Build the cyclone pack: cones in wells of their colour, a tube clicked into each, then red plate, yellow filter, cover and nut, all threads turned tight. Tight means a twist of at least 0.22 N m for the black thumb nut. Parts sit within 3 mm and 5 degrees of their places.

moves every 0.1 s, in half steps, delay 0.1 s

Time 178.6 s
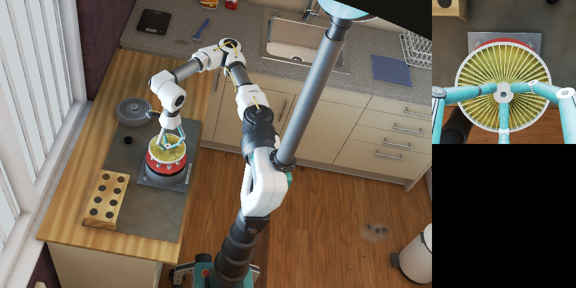C550 R499855535500600500559500581022t500482698i515508698m484509698e553785605

hold
hold
R501514498
R501530498i480484490
R503542499
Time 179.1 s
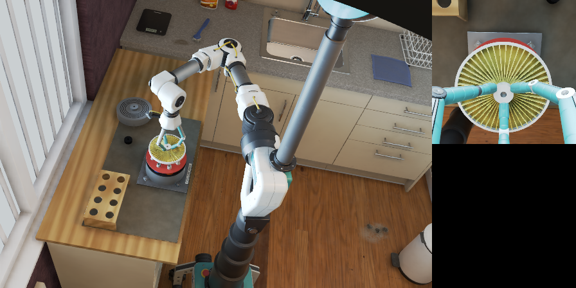C550 R499856535500600500559500581022t500482698i515508698m485509698e553785605

R503552499t500523492i475481488m526481487
R501540496t500520493i479484490m523483489
R503530497i476487490m525486490
Rt500525491i471484487m530483487
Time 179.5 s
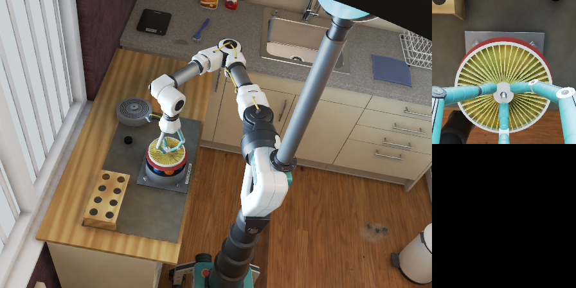C550 R499861535499600500559501580022t500482698i515508697m485509697e553786605

Rt500528490i466481484m534480484
Rt500531488i462478481m538477481
hold
hold
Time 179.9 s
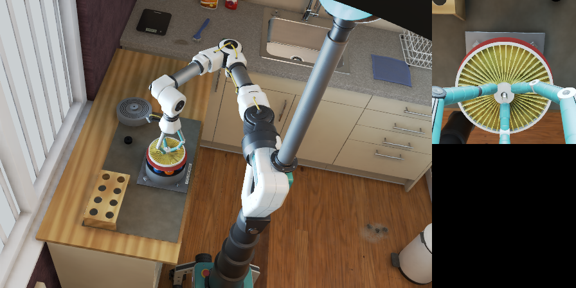C550 R499861535499600500559501581021t500483697i515509697m486510697e553786605

R503506499
R503488499
R503484499
hold
Rt500527490i466479484m535478483
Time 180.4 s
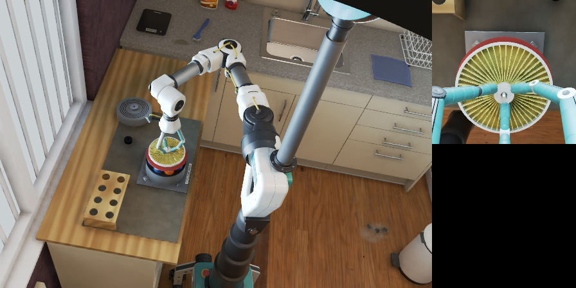C550 R499860535500600500559500581021t500483697i514509697m486510698e553786605

Rt500521493i474483489m527483488
hold
hold
hold
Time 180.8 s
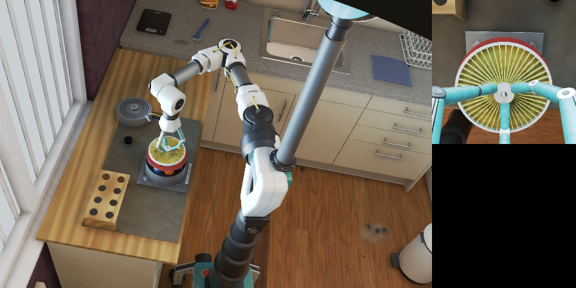C550 R499859535500600500559500581022t500483698i515509698m485510698e553786605

hold
R503508497
R503518497
R503526497
R501526498
R501526498t500523492i472483487m529482487
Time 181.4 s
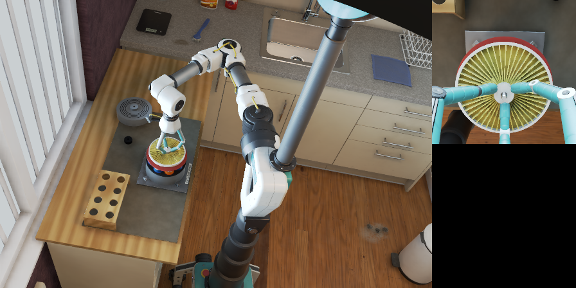C550 R500861535500600500559500581022t500483698i515509698m486510698e553786605

R501528498t500526490i468481485m532480485
Rt500530488i464479482m536478482
Rt500531488i462477481m537476481
R502528501
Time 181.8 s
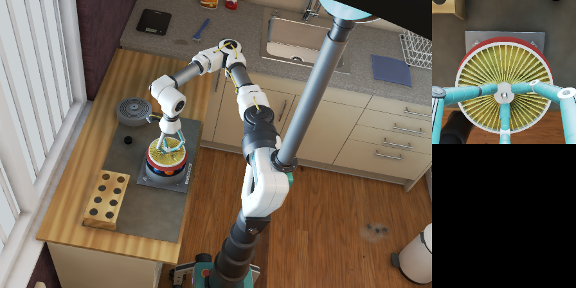C550 R499861535499600500559500581021t500483697i515509697m486510697e553786605

hold
hold
R502506501
R502488501
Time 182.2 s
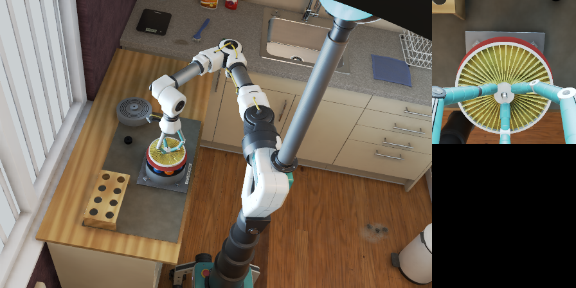C550 R500861535499600500559501581021t500483697i515509697m486510697e553786605

R500484500
hold
R503486497t500528490i466479483m534478483
Rt500521493i475484489m527483488
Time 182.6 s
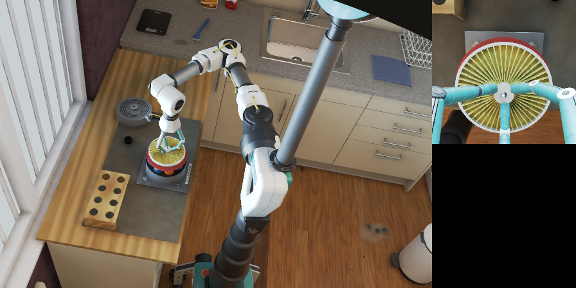C550 R499860535500600500559500581021t500483697i514509697m486510698e553786605

hold
hold
hold
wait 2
R502498494
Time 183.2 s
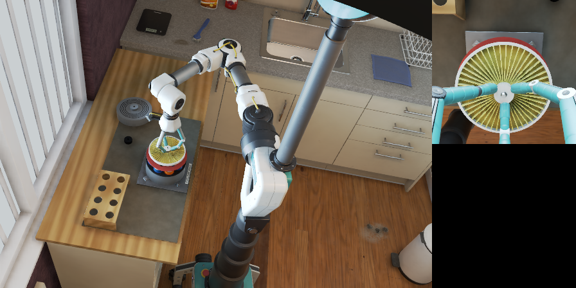C550 R499859535500600500559500581022t500483698i515509698m486510698e553786605

hold
hold
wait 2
R503508497
R503518497
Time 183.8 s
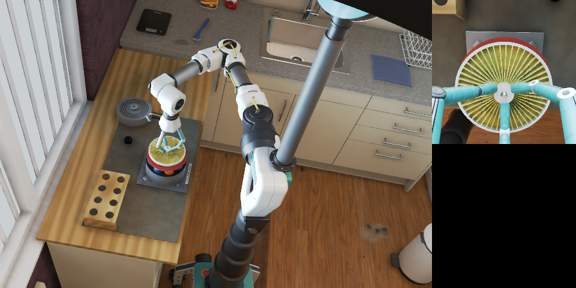C550 R499859535500600500559500581022t500483698i515509698m486510698e553786605

R503524497e509496505
R503526499
R503524499t500523492i472482487m529482487
R501528498t500526490i468481485m532480485
